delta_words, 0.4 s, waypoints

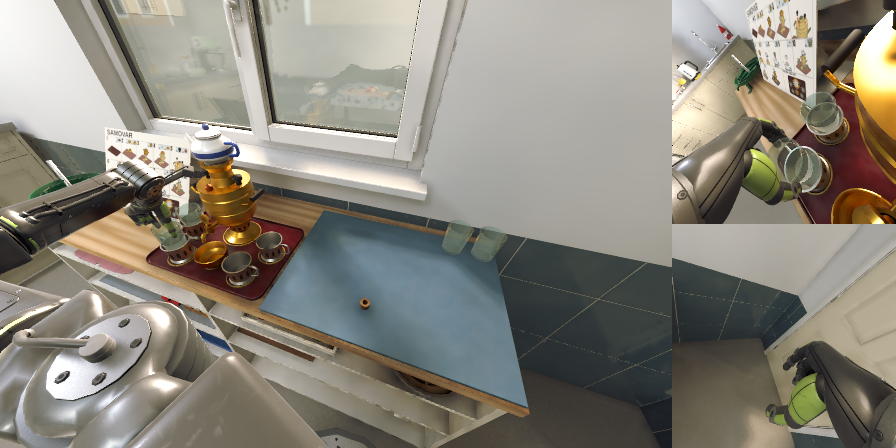R 545 250 -96, 0 100 -1, 91 0 41, 38, tips 15 10 124, 15 84 125, 6 43 74, -10 40 66, -22 39 60. L -485 434 497, 0 100 -1, 82 0 -58, 60, tips 14 -10 124, 24 -84 125, 6 -85 125, -10 -43 56, -22 -42 51. Base. Head 37 40. Camera 554, 0 64 76, 100 0 0

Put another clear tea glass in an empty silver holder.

R right 0 open 1t500500500i500500500m500500500r500500500l500500500 L down 20 tipaway 0 close 15t503470495i499515499m500516497r500500500l500500500 B500500500
